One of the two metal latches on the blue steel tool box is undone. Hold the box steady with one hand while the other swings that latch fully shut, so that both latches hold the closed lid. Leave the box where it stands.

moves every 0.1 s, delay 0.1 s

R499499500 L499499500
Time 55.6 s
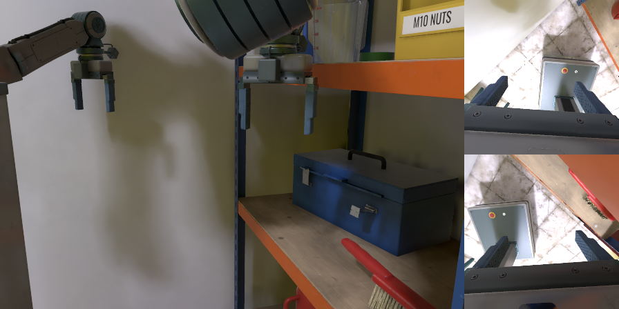C513 R518530416500600500587500451110e500486328 L406530507500600500587500451110e364507434

R499501500 L499501500
R499505500e500506500 L499505500e500506500
R499511499e501513500 L499512499e500513500
R499519499e501520499 L499519499e500521500
R500525499e499525500 L500526499e500525499
R500530500e496528500 L500530500e499526498
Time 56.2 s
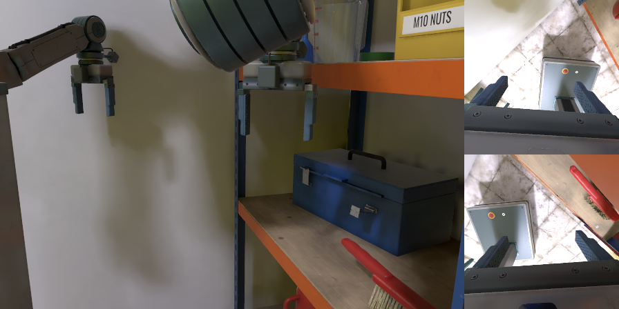C513 R518536415500600500587500451110e500492328 L406536507500600500587500451110e364512434

R499531500e496528501 L500531500e499526498
R499529500e497528500 L499529500e499526499
R499526500e499527500 L499527499e499527499
R499524500e501526500 L499525499e500527500
R499524500e501526500 L499524499e500527500
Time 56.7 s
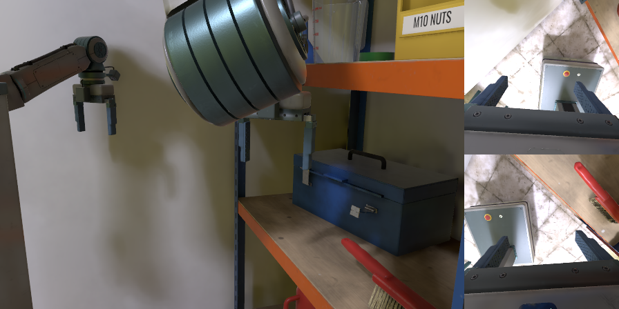C513 R518549416500600500587500451110e499503328 L406549507500600500587500451110e363523433

R499525500e500526500 L499525500e500527500
R499525500e500526500 L499525500e500527500
R499525500e500526500 L499526500e500527500
R500524499e501526500 L499525500e500527500
R500525499e501526500 L499525500e500527500
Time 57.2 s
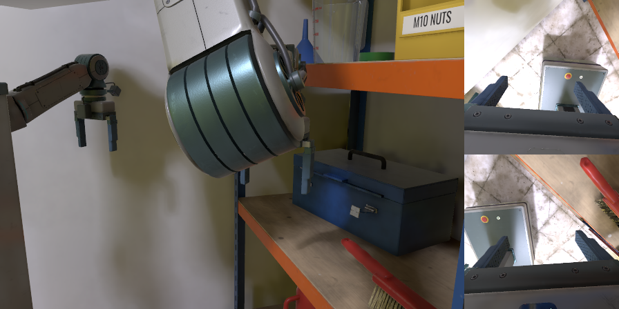C513 R518559416500600500587500451110e499515328 L406559507500600500587500451110e363535433

R500525500e500526500 L500525500e500527500
R499525500e500526500 L500525500e500526500
R499524500e500526500 L500524499e500526500
R499521500e503525499 L499521499e501526501
R499515499e505521499 L499515499e501523502
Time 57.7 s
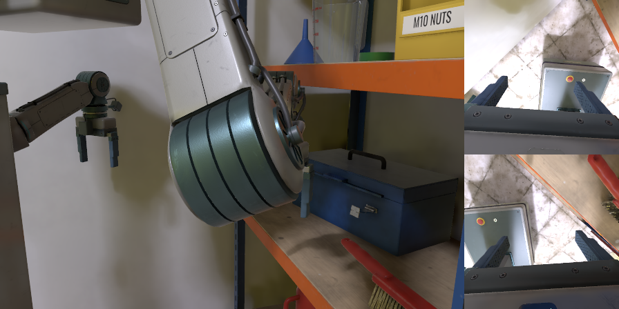C513 R518570416500600500587500451110e499526328 L406570507500600500587500451110e364546433

hold
hold
hold
hold
R503500502500498497500 L506501501499498497500
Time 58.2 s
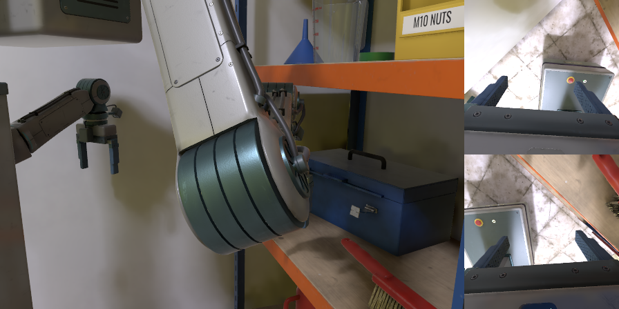C513 R518572416500600500587500451110e500529328 L406573507500600500587500451110e364549434

R506500504500496493500 L513502502497497495500
R511501507500494489500 L523502503495495492500
R513501509500492486500 L529502504493493490500
R516501511500491484500 L536503504492491487500
R518500512500490482500 L540503505491490485500
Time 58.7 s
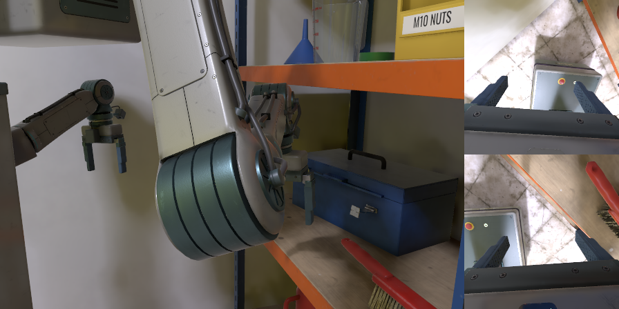C513 R523573419515599501590487458110e491534332 L415574508511599493590487458110e367550438

R519500513500489480500 L543503505491490484500
R520500513500489480500 L543502506491490484500
R520499513500489480500 L544502506490490484500
R520499513500489480500 L544502506490489484500
R519499514500488480500 L544502506490489484500
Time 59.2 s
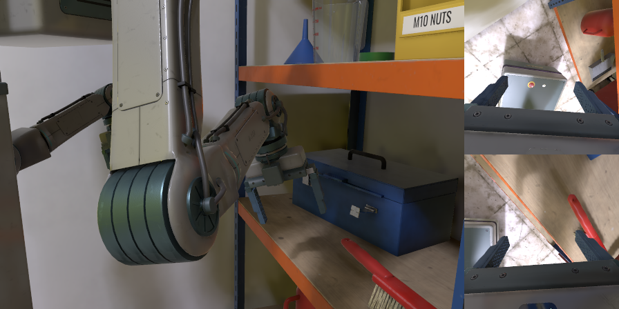C513 R530573424539592504589464471110e476539339 L432575510532593484589464473110e372550445

R519499514500488479500 L544501506491489484500
R518498514501488479500 L543501506491490484500
R518498513501489480500 L543500506491490483500
R518498514501489480500 L543500507490489483500
R518498514500489480500 L543500507490489484500
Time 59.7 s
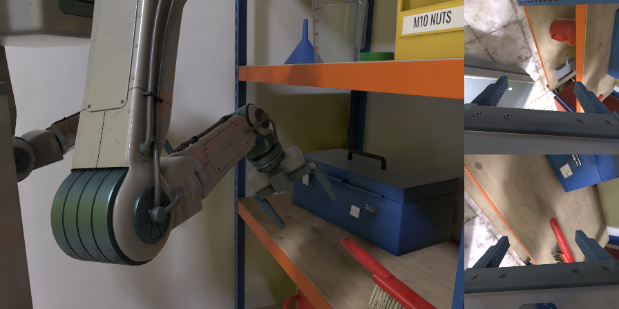C513 R539573430562577513578439486110e465540341 L451576513556580478581442493110e377550448

R518498515500489480500 L543501507490489484500
R517498514500489480500 L542500507491490485500
R515498513501489482500 L538500506492491486500
R513497512501490484500 L533499506493491487500
R510497510501492487500 L526499505494493490500
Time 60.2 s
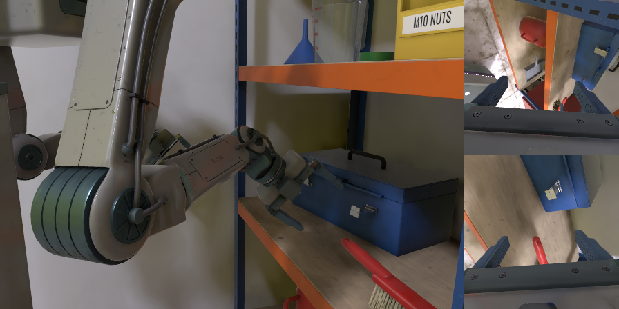C513 R546573436578558524560420497110e462540342 L468577516575563478566426513110e383549450

R508498507500494490500 L520499504496495492500
R504498504 L512499502497497495500
hold
L501499500
hold
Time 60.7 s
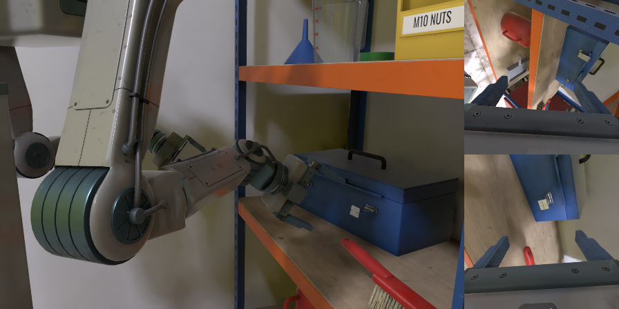C513 R549573438582549530551414500110e462540342 L475577517581554479558422522110e385549451

R500499500
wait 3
R500498499 L499498499
hold
L499498499
R499498499
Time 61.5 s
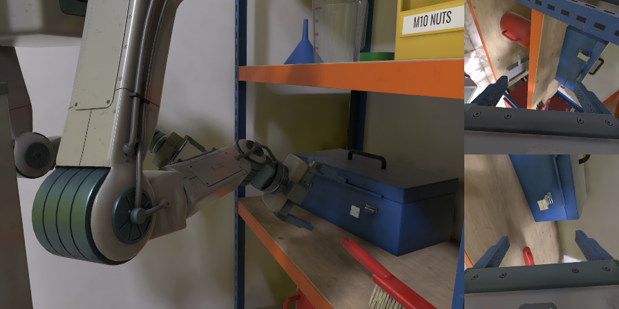C513 R549573438582549530551414500110e463540342 L475577517581555479558422521110e385549451

hold
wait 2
R501499501500500499500 L504500497497499498500
R503500502500499499500 L509502494494499496500
R504500503500499498500 L514503490489499494500
R505500504499498498500 L518504487485499492500
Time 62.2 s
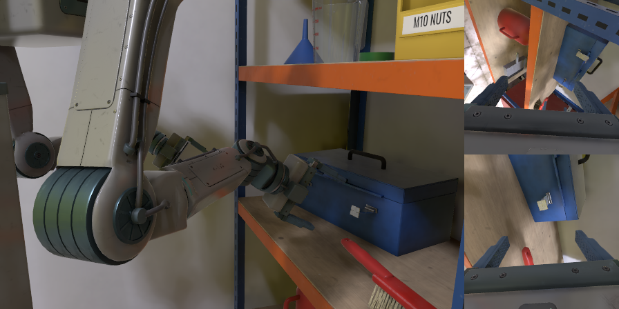C513 R550573439582548530550413501110e463540342 L477578516583550477555421527110e386548451

R505500505 L519504485482500491500
R506500505499498499500 L520504484481502490500
R506500505499498498500 L519504484480504490500
R507501505499498498500 L519504483480506491500
R508501506499497498500 L520504483480508491500
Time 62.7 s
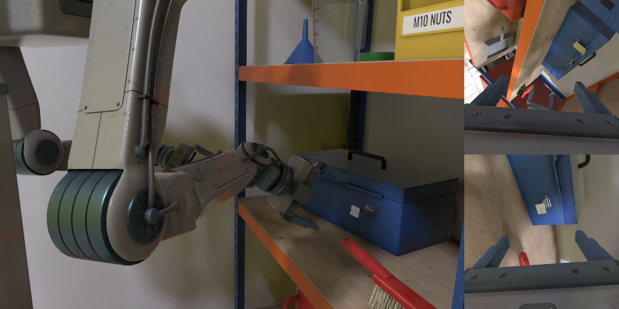C513 R553573441583546532548412504110e466541343 L487580508587528461546425548110e391547454

R509501507499497498500 L520504482481510492500
R509501508499497497500 L522504482482512492500
R509501508499497497500 L524503482484515493500
R509501509499497497500 L528500481486517493500
R510501509498497497500 L533496479488518493500
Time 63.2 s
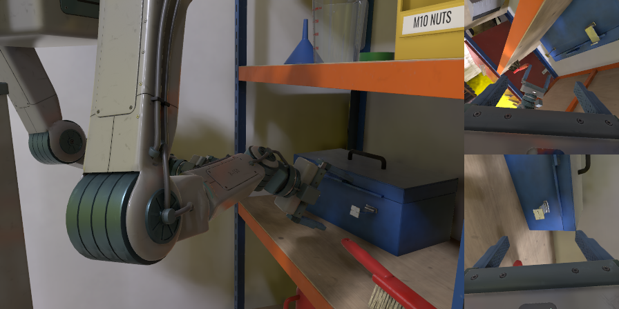C513 R557574444583544534544411507110e470542345 L496582502581509441548433556110e402542467

R512501509498497497500 L542490479491517494500
R512501510498496497500 L551485481495514496500
R512501510499496497500 L558481488499507499500
R512501510499496497500 L561481497501498501500
R512501510498496496500 L560482509502489503500
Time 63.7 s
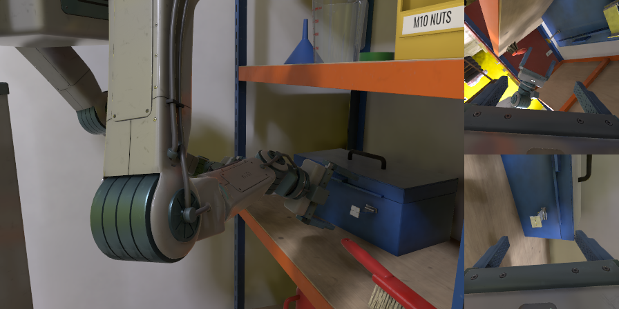C513 R562575449583541538540409511110e476543348 L518577495571499429553434554110e424525484

R512501510498496496500 L557483520502483503500
R512500510498496497500 L550484528500479504500
R512500509499497497500 L542486532498478504500
R511500509499497497500 L533489531497479503500
R510500508499497497500 L526489530496481502500
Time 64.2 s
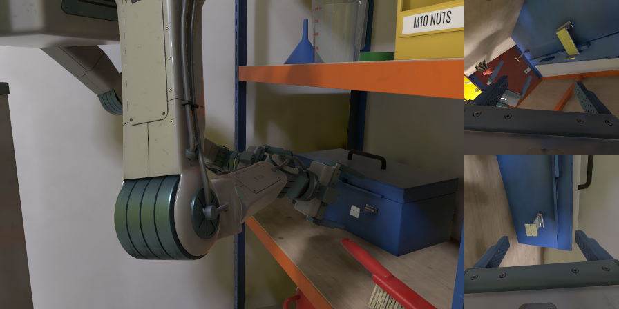C513 R567576453583538541535408516110e481544350 L539571506587503451540437567110e432517487

R509499508 L519491527495483502500
R509499507 L514493524495485502500
R509499506 L510495519496488501500
R509498505 L507497515496490502500
R508499505 L505499512497492502500
